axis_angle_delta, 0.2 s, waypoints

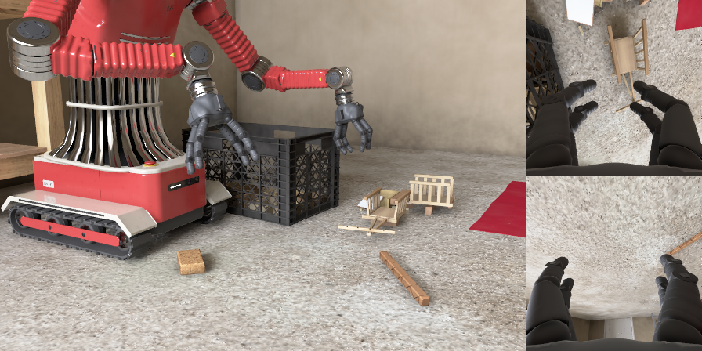R 610 -280 315, 41 -15 -90, 35 94 0, 126, tips 18 -74 147, 18 74 147, -18 74 147, -18 -74 147. L 654 424 252, 25 3 -97, 95 -22 24, 52, tips 18 35 147, 18 -33 147, -18 -33 147, -18 33 147. Camera 1240 -1190 511, -49 85 -20, 86 50 -1

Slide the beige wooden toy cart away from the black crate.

right position: -0.7 1.2 -0.9; rotation: 0.15 -0.35 -0.92 0.6; ring: 0.0 0.0 0.0
left position: 1.6 -1.4 -5.6; rotation: -0.28 -0.25 0.93 11.2; gripper: 4.9; thumb: 0.0 -0.2 0.0; index: 0.0 0.0 0.0; middle: 0.0 0.1 0.0; ring: 0.0 -0.1 0.0
